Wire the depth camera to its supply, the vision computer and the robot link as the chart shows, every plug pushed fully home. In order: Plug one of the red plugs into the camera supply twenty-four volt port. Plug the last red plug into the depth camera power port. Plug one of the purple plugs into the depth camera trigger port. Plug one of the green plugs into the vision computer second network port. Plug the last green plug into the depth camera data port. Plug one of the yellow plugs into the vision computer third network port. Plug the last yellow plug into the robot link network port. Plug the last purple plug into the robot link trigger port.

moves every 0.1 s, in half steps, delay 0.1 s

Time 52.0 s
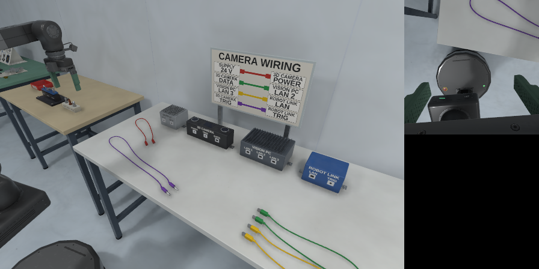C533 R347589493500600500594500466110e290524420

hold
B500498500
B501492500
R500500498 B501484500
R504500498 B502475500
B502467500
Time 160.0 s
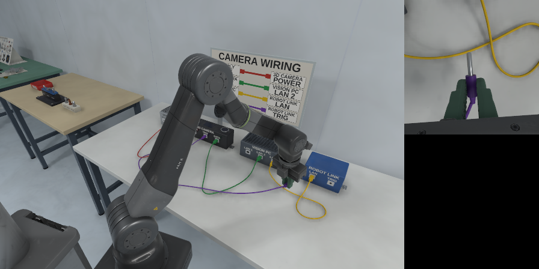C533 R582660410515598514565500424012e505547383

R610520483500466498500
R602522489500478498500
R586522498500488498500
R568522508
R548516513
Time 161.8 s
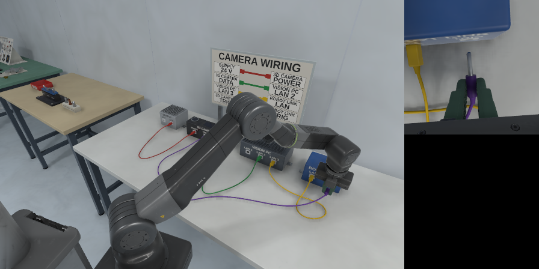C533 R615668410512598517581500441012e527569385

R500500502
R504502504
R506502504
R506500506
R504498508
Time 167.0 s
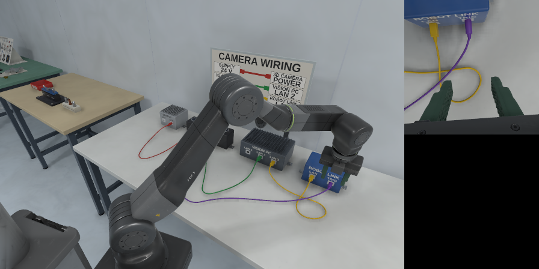C533 R606640397512598517581500441050e512549374

R477482469
R484488482
hold
R496498498
hold
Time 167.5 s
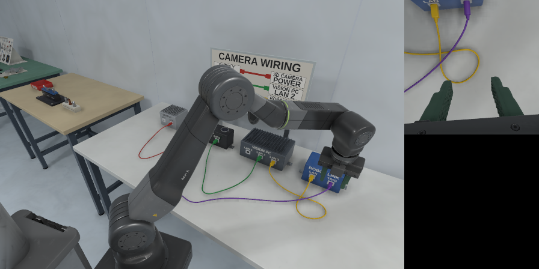C533 R602636391512598517581500441050e508546372

hold
hold
hold
hold
hold
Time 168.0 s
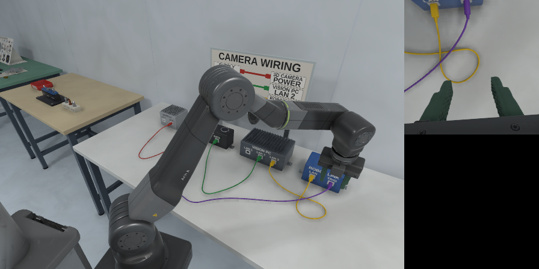C533 R602637391512598516581500441050e509546372

hold
hold
hold
hold
hold
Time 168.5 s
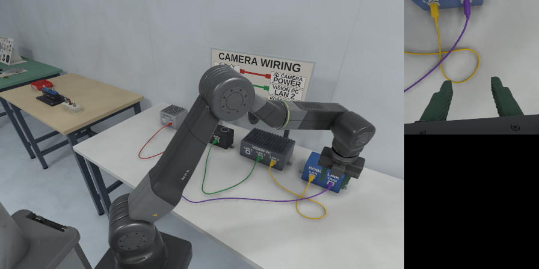C533 R602637391512598516581500441050e509546372

done
